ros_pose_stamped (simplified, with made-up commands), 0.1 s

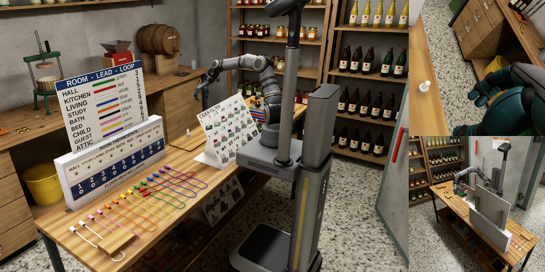R 561 -64 222, -6 4 -100, 78 62 -2, 35, tips 12 16 105, 20 63 106, 6 63 106. Base. Camera -508 1311 823, 55 -71 -44, -80 -60 -4
pose: {position: {x: 0.5609, y: -0.0641, z: 0.2222}, orientation: {x: -0.433, y: -0.900, z: -0.006, w: 0.037}}
gripper: {position: 0.0350}
thumb: {thumb_x: 0.0124, thumb_y: 0.0156, thumb_z: 0.1049}
index: {index_x: 0.0196, index_y: 0.0632, index_z: 0.1057}
middle: {middle_x: 0.0061, middle_y: 0.0632, middle_z: 0.1058}
base: {forward: 0.0000, left: 0.0000, turn_left: 0.000}

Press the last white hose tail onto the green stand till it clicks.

pose: {position: {x: 0.5875, y: -0.0044, z: 0.1709}, orientation: {x: -0.377, y: -0.925, z: -0.019, w: 0.049}}
gripper: {position: 0.0353}
thumb: {thumb_x: 0.0126, thumb_y: 0.0159, thumb_z: 0.1050}
index: {index_x: 0.0196, index_y: 0.0631, index_z: 0.1058}
middle: {middle_x: 0.0060, middle_y: 0.0626, middle_z: 0.1057}
base: {forward: 0.0001, left: 0.0001, turn_left: 0.000}
